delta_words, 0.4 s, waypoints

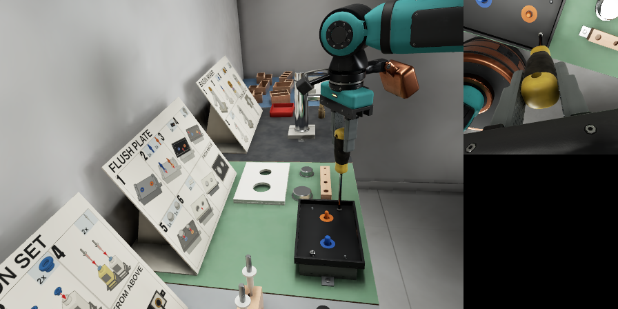R 201 326 652, 0 100 0, -32 0 95, 31. Camera 552, -5 45 89, 99 10 0

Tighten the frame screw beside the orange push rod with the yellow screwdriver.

R left 1 up 13 near 1 cw 2 close 8
